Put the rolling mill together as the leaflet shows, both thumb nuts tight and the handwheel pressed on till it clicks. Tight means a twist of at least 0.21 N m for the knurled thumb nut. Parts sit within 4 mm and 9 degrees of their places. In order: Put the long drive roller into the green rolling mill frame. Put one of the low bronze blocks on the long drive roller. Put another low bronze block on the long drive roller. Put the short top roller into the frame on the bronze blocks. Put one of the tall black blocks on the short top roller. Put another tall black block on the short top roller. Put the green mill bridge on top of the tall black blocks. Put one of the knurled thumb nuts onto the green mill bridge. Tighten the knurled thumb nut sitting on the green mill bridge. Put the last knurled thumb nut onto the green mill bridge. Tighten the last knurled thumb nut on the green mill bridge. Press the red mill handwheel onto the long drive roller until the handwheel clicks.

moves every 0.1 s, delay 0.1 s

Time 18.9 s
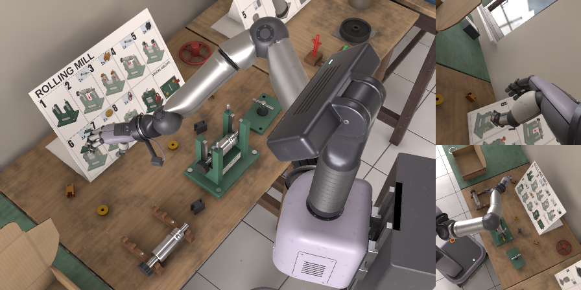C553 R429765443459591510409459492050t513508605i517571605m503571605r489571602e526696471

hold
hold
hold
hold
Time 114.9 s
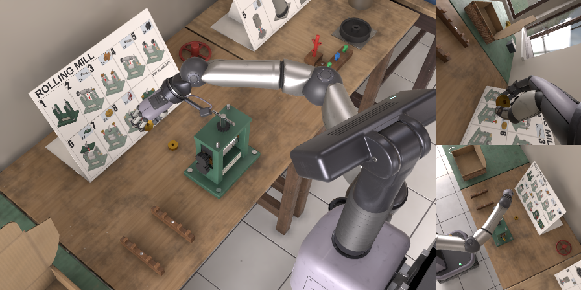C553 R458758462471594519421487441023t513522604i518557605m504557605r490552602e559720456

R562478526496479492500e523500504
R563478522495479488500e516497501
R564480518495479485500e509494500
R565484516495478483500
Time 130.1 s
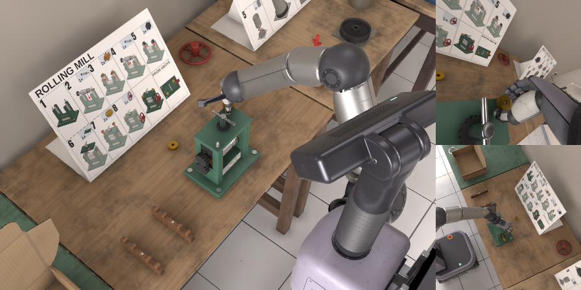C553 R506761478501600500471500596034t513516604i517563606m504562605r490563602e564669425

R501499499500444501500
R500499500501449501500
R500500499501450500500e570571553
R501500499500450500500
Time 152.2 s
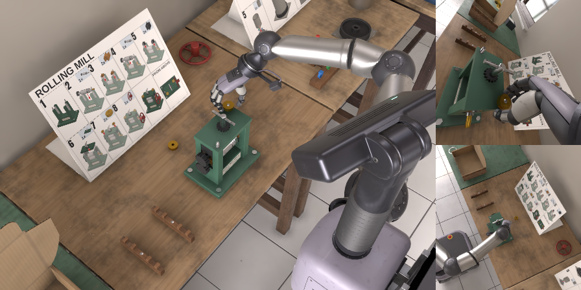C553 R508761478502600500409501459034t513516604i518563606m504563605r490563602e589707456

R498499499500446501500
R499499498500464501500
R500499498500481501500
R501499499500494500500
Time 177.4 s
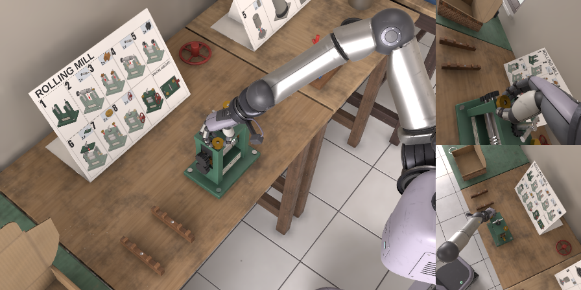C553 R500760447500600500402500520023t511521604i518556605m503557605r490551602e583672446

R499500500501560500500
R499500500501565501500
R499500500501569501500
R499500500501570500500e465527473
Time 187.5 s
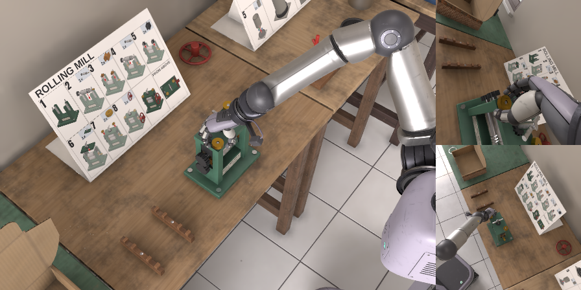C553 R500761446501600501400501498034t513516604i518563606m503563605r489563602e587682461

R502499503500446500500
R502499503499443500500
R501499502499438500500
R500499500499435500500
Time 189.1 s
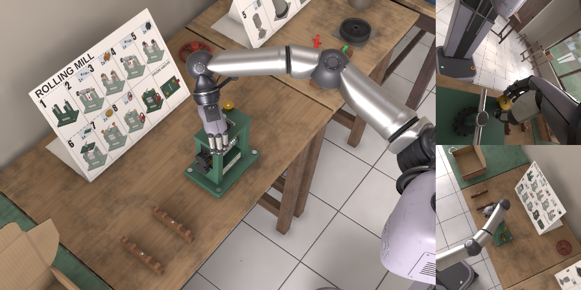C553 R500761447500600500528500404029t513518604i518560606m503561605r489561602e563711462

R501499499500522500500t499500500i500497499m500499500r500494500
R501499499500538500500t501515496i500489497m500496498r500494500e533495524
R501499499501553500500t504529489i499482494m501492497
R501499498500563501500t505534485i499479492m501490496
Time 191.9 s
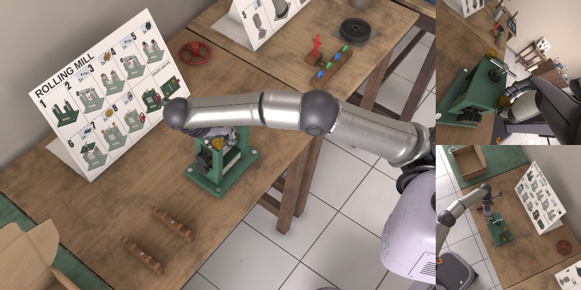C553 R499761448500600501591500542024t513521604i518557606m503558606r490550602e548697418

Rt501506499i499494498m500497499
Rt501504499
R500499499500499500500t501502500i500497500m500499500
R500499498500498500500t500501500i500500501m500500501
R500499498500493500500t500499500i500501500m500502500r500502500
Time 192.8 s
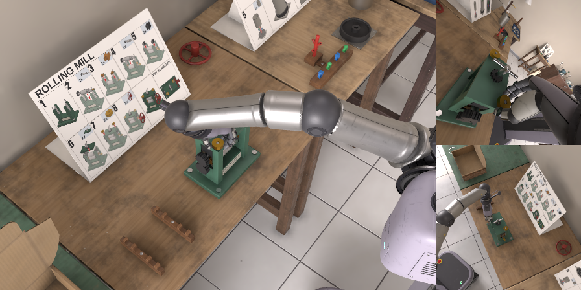C553 R499761447500600500583500555030t513518605i518560606m503561606r490553602e549695416

R501498498500436500500i500502500r500508500
R502498498500434500500t499500500i500499500m501500500e534460491
R501499498500434500500
R501499498500434500500
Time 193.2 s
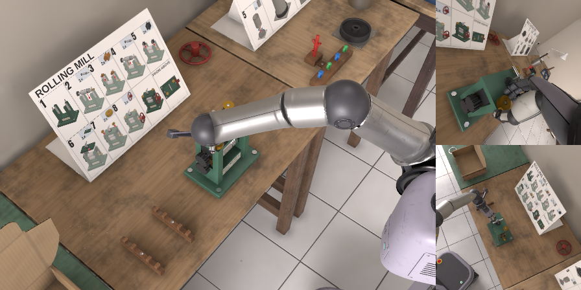C553 R499761447500600500523500597036t513515605i518564606m503563606r489563602e559680411

R501499498500434500500e533473518
R502499497500434500500
R502500497500434500500
R502500498500437500500
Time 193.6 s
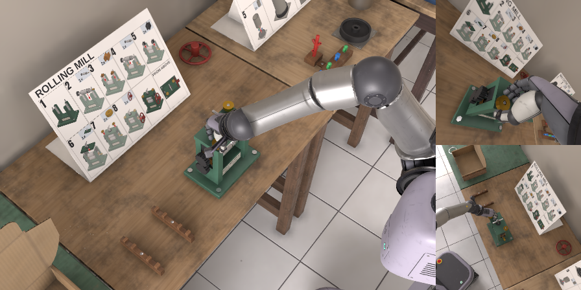C553 R499761447500600501444500583035t512516604i518563606m504563605r489563602e571670416

R501500499499442500500
R501500500499446500500e537525602
R500500500499449500500
R501499501500450500500
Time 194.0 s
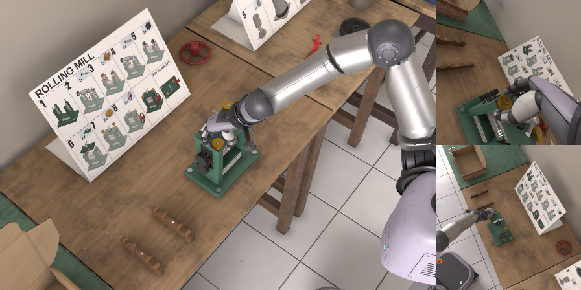C553 R500761446501600500403501523035t512516604i518563606m504563605r489563602e582671443

R501499501500450500500
R501498502500448500500
R501499502500444500500
R501499502499440500500
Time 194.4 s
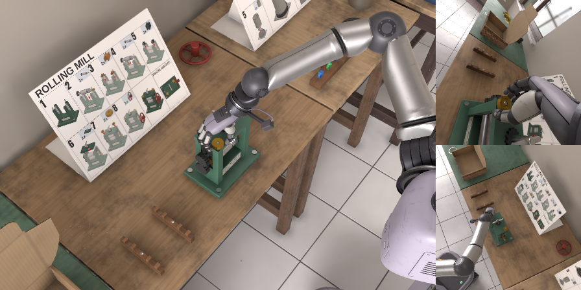C553 R500761446501600501408501462035t512516604i518563606m504563605r489563602e589695472

R501499501499436500500
R500499500499434500500
R500499499499433501500
R500499498499439500500
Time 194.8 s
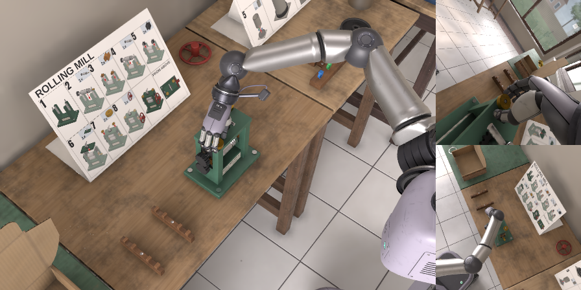C553 R500761448501600501460501409035t512516604i518563606m504563605r489563602e580707473

R500499498500447500500
R500499499500465500500
R501499499
hold
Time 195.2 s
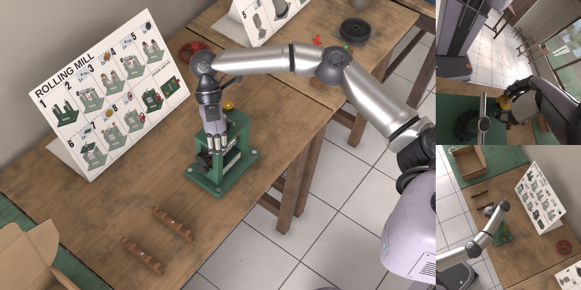C553 R500761447500600500527500404035t512516604i518563606m504563605r489563602e563712462

hold
hold
R500499498501501500500t500503500i500496500m500496500r500496500
R500499498501504500500t500505500i500494500m500495500r500495500
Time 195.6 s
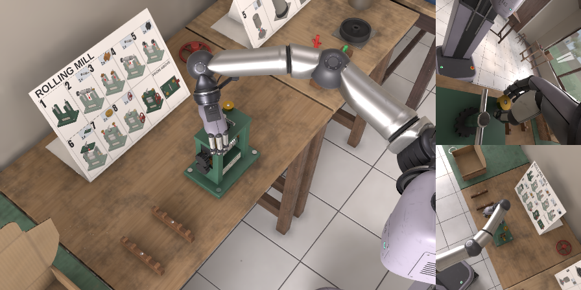C553 R500761448500600500528500404035t512516604i518563606m504563605r489563602e563712462

R501499499501511500500t500505500i500494500m500495500r500495500
R501499499501521500500t500504500i500496500m500496500r500496500
R501499499501538500500t501506499i500495499m500498499r500494500e534493523
R501500499500553501500t502519494i499488496m500494498
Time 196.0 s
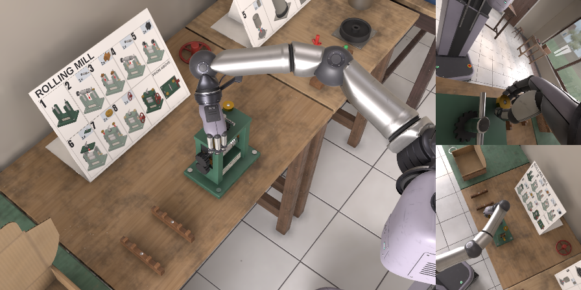C553 R500761447500600501517501401026t512520605i518558606m504558606r489558602e566711464

R501499498500563501500t504531487i499481493m500491496
R501499498500566501500t504531487i499480493m500490496
R500499497499565501500t504529488i499479493m500489496r500498500e543479511
R500499497499563502500t503525490i499481494m501490497
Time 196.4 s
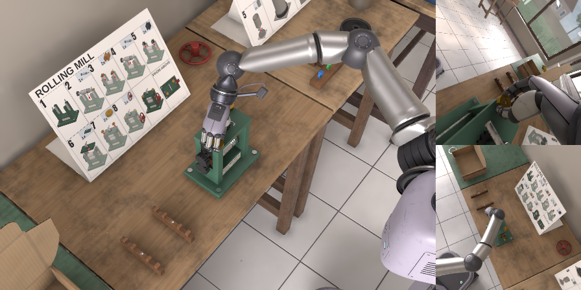C553 R500761447501600502449502414021t512523604i518557605m503558605r489553602e582706473

R499499496500559502500t503522492i498484495m501491497
R499499496500556501500t502518494i498487496m501493498
R499499497500554501500t503515496i499489497m500495499e482422430
R499499498500552501500t503513497i500491498
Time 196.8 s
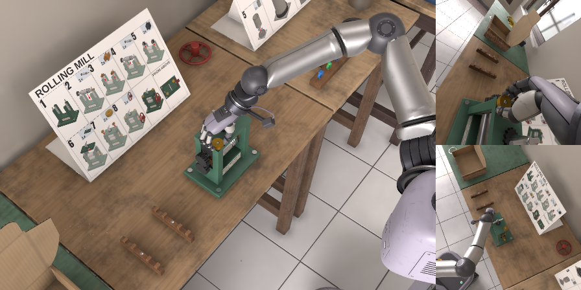C553 R500761447501600501404501471022t511522604i518557605m503558605r490551602e589691469

R500499499500550501500t504511497i500492498
R500499500500552500500t504510498i499493498
R499499500500558500500t504508498m501495498e464488400
R499499500501564501500t504510498i499491498
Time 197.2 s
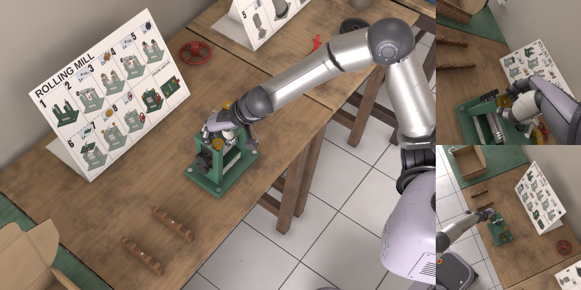C553 R500761447501600500409501541023t512522604i518558606m503558606r490551602e576668426

R499499499502566501500t502512497i499490497m500495498e469515439
R499499499501567501500t502516495i499489497m500495498e471520466
R499499499500567500500t501517495e471524490
R500499499500567500500t502518495i499488497m500494498r500499500e469528503
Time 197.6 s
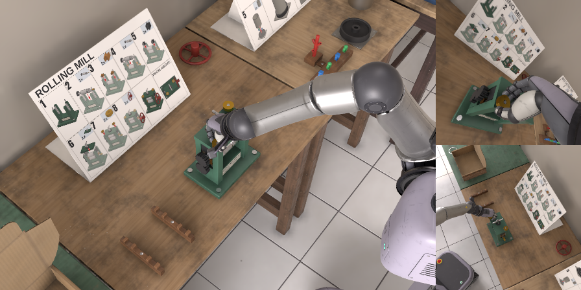C553 R499761447500600500458500591023t513521604i518557605m503557605r490551602e568672410

R500499500501566500500
R500499500501566500500e466538510
R500499500500566500500t503516496i499489497
R501500500500563500500t502514496i499490497
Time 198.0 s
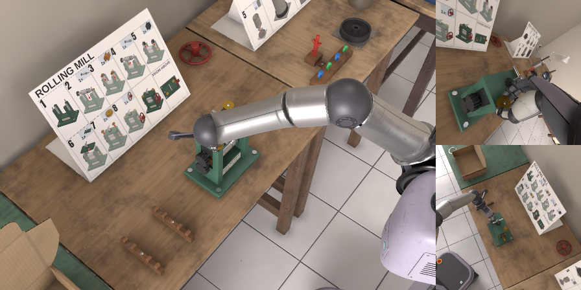C553 R499761447500600501538499592022t512522604i518557606m503557605r490550602e557683411

R501500500500556500500t502512497i499491498m501495499
R501499499500541500500t502510498i500492498m501496499
R501499499500523500500t502509498
Rt502508498i500493498m501496499
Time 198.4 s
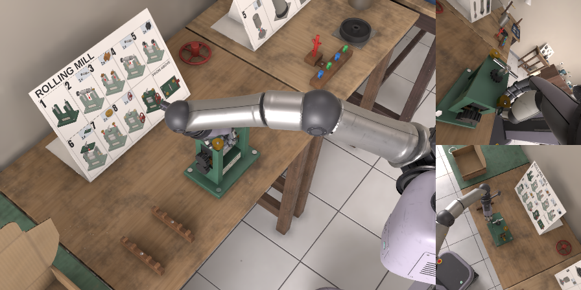C553 R499761448500600501590499543023t512522604i518557606m503558606r490550602e548698418

Rt502507499
hold
Rt502508498
Rt501504499i499497499m500498499
R500499499500498500500t500501500i500501500m500501500
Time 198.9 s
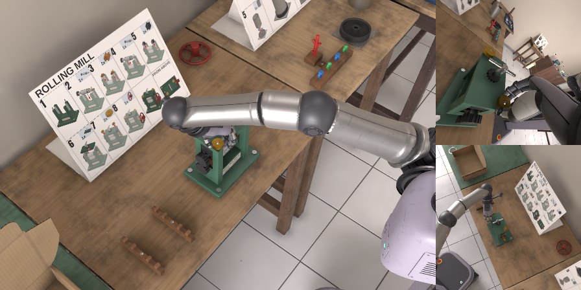C553 R499761448500600501592499539023t512521604i518557606m504557606r490550602e548698419

R500499499500493500500t500499500i500502500m500502500r500502500
R500499499500484500500t500497500i500502500m500503500r500503500
R500499498500470500500t500496500i500503500m500504500r500505500e510479488
R500499498500454500500t500496500i500504500m500504500r500509500
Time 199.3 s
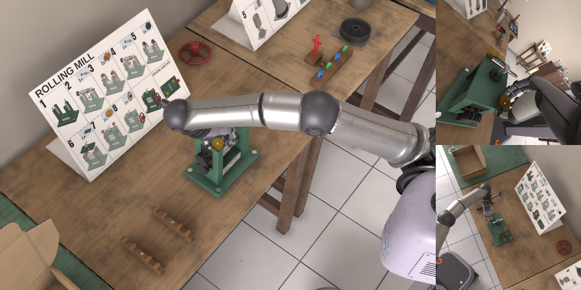C553 R499761448500600501587499550028t512519604i518560606m504561606r489553602e548697417

R500499498500441500500m500502500r500510500
R501498498500435500500i500501500e531457483
R502498497500434500500
R502499497500434500500e535463500
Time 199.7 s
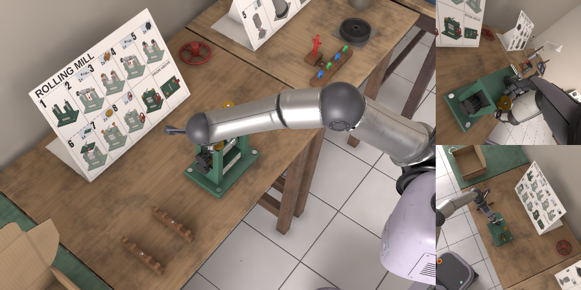C553 R499761447500600501533499594034t512516604i518563606m504563606r489563602e556684411

R501499497500434500500
R501499498500434500500
R501499497500434500500e531478528
R502500498500434499500
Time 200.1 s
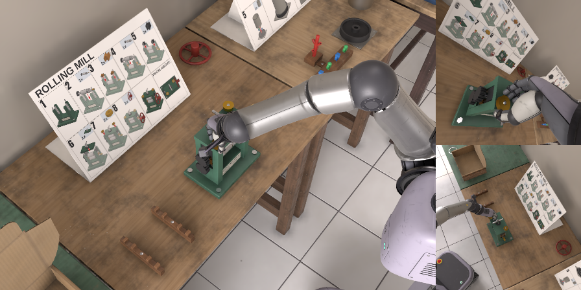C553 R499761447500600501453499588034t512516604i518563606m504563606r489563602e568672413

R502500498499437499500
R502500499499442500500
R501500499499447500500e535523594
R500500500500450500500
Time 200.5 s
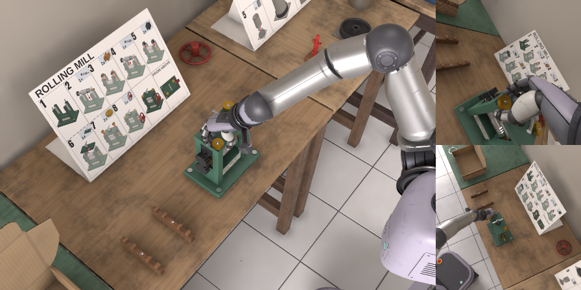C553 R500761446501600501405501531034t512516604i518563606m504563606r489563602e578669434

R500500500500451500500
R501499501500451500500
R502499503499448500500
R502499503499445500500
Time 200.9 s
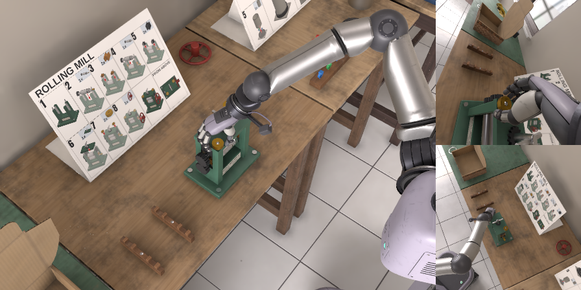C553 R500761446501600501404501471034t512516604i518563606m504563606r489563602e589688467

R501499502499440500500
R500499501500436500500
R500499499500433501500
R500499499499433500500
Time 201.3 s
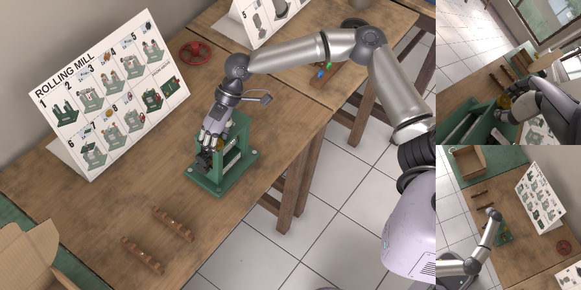C553 R500761448501600502449502414034t512516604i518563606m504563606r489563602e584706474

R500499498499438500500
R500499498499446500500
R500499498500463500500
hold
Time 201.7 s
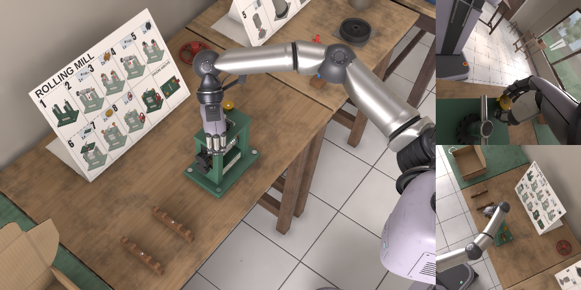C553 R500761447500600500519500402034t512516604i518563606m504563606r489563602e567711465

hold
hold
hold
R501499499501501500500t500503500i499496500m500496500r500497500
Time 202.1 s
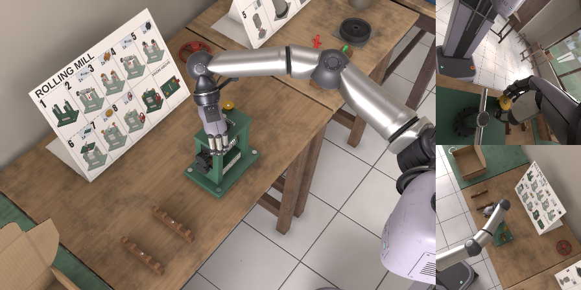C553 R500761447500600500528500404034t512516604i518563606m504563606r489563602e563712462

R501499499500504500500t500506500i499493499m500494499r500495500
R501499499500511500500m500494499r500495500
R501499499500521500500t500502500i500498500m500498500r500495500
R501499499501538500500t502514496i500491498m500497499r500494500e534495524
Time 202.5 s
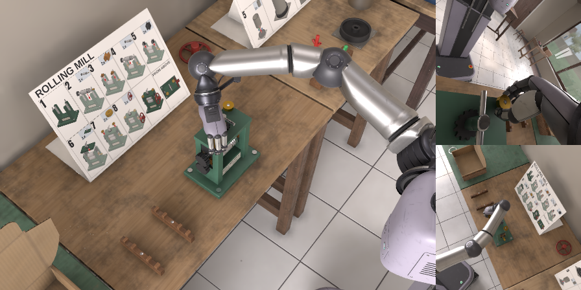C553 R500761447500600500521500402026t512520605i517558605m504558605r490558602e564711463

R501499499501553501500t504529489i500483494m500492497
R501498499500563501500t505535483i499478491m500488495
R501498498500566501500t504531486i499479492m500489496
R500498497499564501500t504530487m501488496r500498500
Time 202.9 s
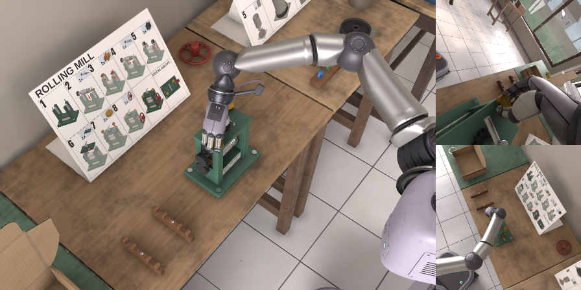C553 R500761447501600502458502409021t512524603i518557605m503558605r490553602e578708472

R499498497500562502500t503526490i499481494m501489496
R499499496500559502500t503522492i498484495m501490497
R499499496500556501500t503518494i497487496m500493498
R499499497499553501500t504514496i498490497m500495498
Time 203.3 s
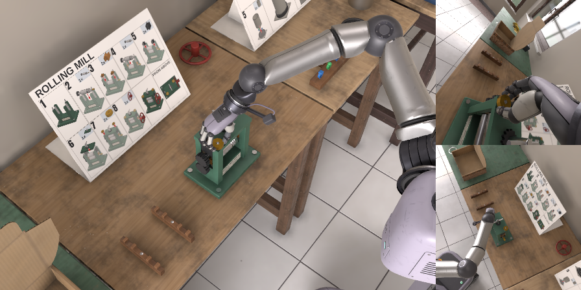C553 R500761447501600502407501463022t511523604i519556605m503558605r490551602e589697473

R499499499500551501500t505510498i498493499m500496499
R500498500500549500500t505509498i499494499m501495499
R500498500501551500500t504510498
R499499500501556501500i499492498
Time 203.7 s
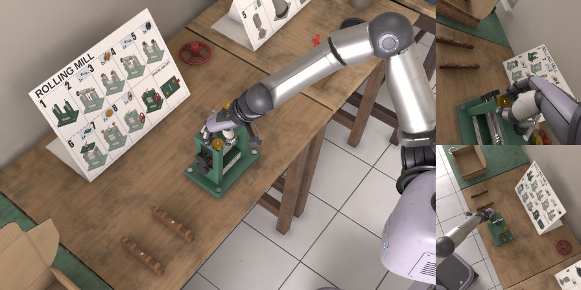C553 R500761446501600500403501524023t512522604i518557606m503559606r490551602e582672445

R499499500501562501500e467502415
R499499499501565501500
R499499499501566501500t501509498i500493498m500496499e472519463
R499499499501566500500t501510497e471523485
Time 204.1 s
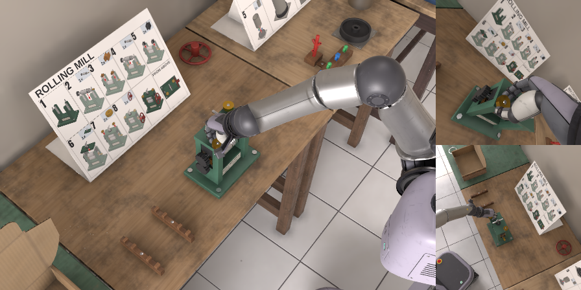C553 R499761447500600500446500584023t513521605i517557606m504557606r490551602e571670414

R500499499500566500500e470526503
R500499500500566500500m500497498
R500499500500566501500t502512497i499492498m500496498e467537510
R500499500501566500500t502516496i499491498m500495498
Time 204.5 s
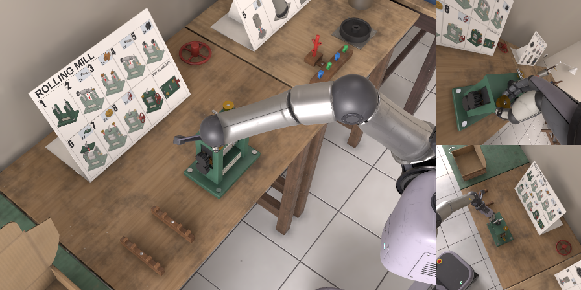C553 R499761447500600500525500597023t512521604i518556605m503557605r490551602e561679411

R501499500500563500500t503521494i499488497m500493498
R501499500500556500500i499487496
R501499500500543500500t503518495i499488496
R501499499500525500500t503514496i500489497m501493497
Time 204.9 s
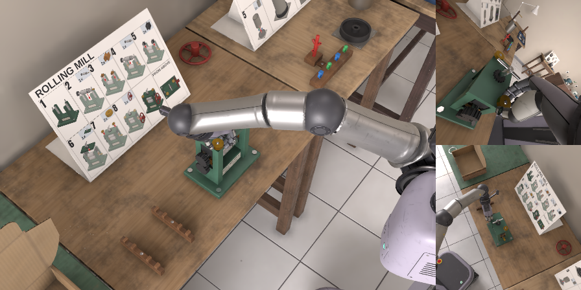C553 R499761448500600501584500554022t512523604i517557606m503558606r490551602e550694416

R501499499t503512497i500491497m501495498
Rt502508498i500493498
Rt502506499i499494499
Rm500496499
R500499499500499500500t501504499i499497499m500498499
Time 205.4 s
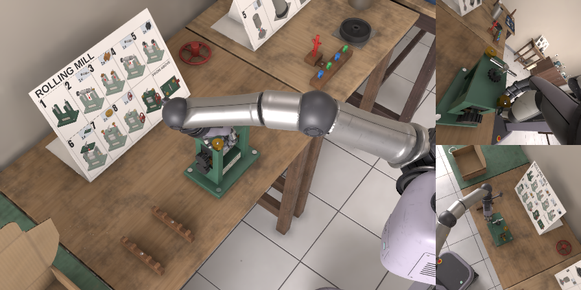C553 R499761448500600501591499541024t512521604i518557606m503558605r490551602e548698419

R500499499500498500500t500501500i500500499m500499500
R500499499500493500500t500499500i501501500m500501500r500502500
R500499499500485500500t500498500i501502500m500503500r500503500
R500499498500472500500t500496500i500503500m500504500r500505500e510479489
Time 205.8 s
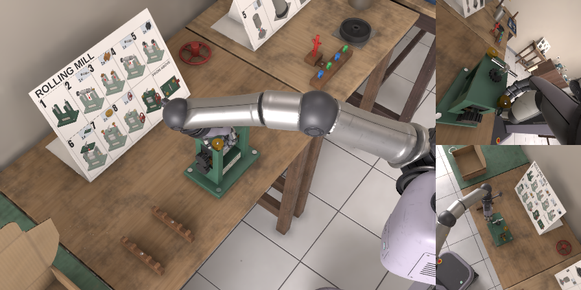C553 R499761448500600500589500546026t512520604i518559606m503560606r489552602e548698418

R501499498500456500500t500496500i500504500m500504500r500504500
R501498498500443500500m500502500r500505500
R501498498500436500500r500507500e530458484
R501498497500434500500m500499500
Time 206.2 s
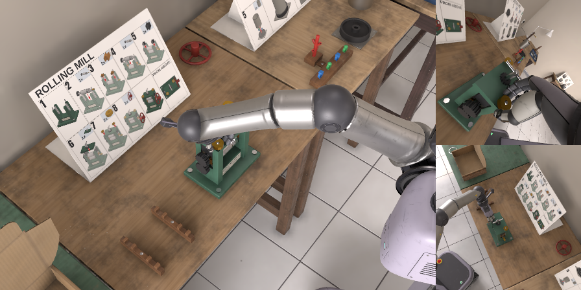C553 R499761447500600500551500586034t512517604i518563606m503563606r489558602e553688413

R501499497500434500500i499500500e535463500
R502499498500434500500
R502499498500434500500t501500500
R502499497500434500500e531478528
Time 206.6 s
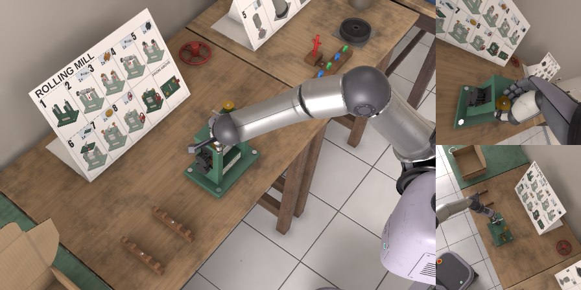C553 R499761447500600501472499596034t512516604i517563606m503563606r489563602e565675412

R502500497500434500500
R502500498499437500500
R501500499499444500500
R501500500499449500500
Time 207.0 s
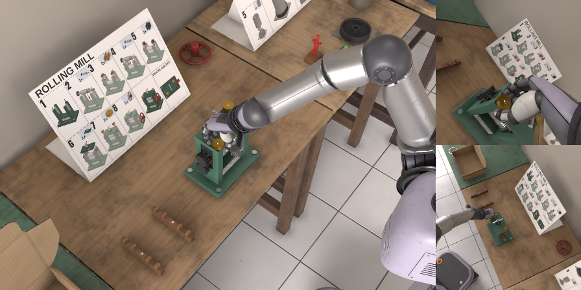C553 R500761446501600501412500547034t513516604i517563606m503563606r489563602e576668426

R500500500500452500500
R500500501500452500500
R501499501500451500500
R501499502500448500500
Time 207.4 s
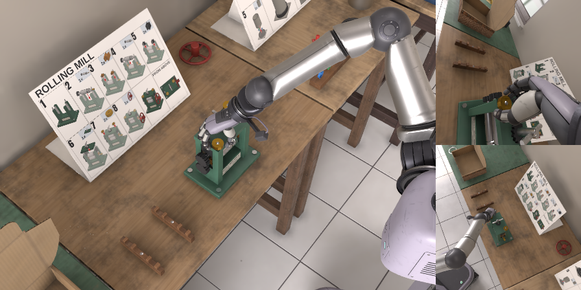C553 R500762446501600501401501488034t513516604i517563606m503563606r489563602e587681460

R502498502500445500500
R502499502500441500500
R501499501499437500500
R500499500499435500500
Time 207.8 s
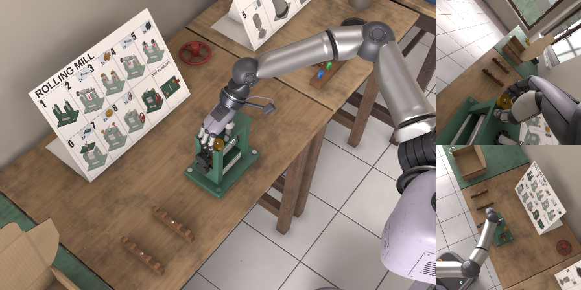C553 R501761447501600502430502428034t513516604i517563606m503563606r489563602e588703475

R499499499499433500500
R499499498499437500500
R500499498499444500500
R501499498500460500500
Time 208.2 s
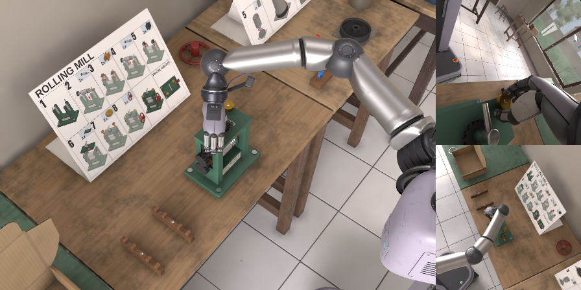C553 R500761448500600500502500400034t513516604i517563606m503563606r489563602e572710469

R501499499501478500500
R501499499501492500500
hold
hold
